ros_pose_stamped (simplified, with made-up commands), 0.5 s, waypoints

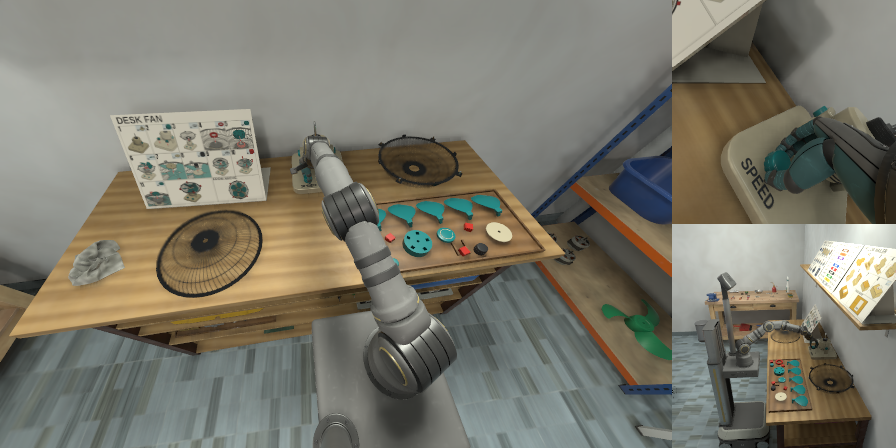R 671 158 43, -1 0 -100, 97 26 -1, 24, tips 12 20 105, 17 57 105, 3 57 105. Base. Head -9 53. Camera 13 148 607, 60 -9 -79, -15 -99 0
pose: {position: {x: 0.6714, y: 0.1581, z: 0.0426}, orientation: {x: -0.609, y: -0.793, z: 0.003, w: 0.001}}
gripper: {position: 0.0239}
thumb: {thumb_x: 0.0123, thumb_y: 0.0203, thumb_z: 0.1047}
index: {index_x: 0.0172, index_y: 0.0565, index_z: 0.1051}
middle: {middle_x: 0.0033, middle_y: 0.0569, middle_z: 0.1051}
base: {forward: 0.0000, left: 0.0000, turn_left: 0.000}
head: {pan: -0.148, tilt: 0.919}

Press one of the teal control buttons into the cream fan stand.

pose: {position: {x: 0.6479, y: 0.1637, z: 0.0424}, orientation: {x: -0.609, y: -0.793, z: 0.003, w: 0.002}}
gripper: {position: 0.0080}
thumb: {thumb_x: 0.0165, thumb_y: 0.0520, thumb_z: 0.0915}
index: {index_x: 0.0170, index_y: 0.0342, index_z: 0.0967}
middle: {middle_x: 0.0037, middle_y: 0.0451, middle_z: 0.1012}
base: {forward: 0.0000, left: -0.0002, turn_left: 0.000}
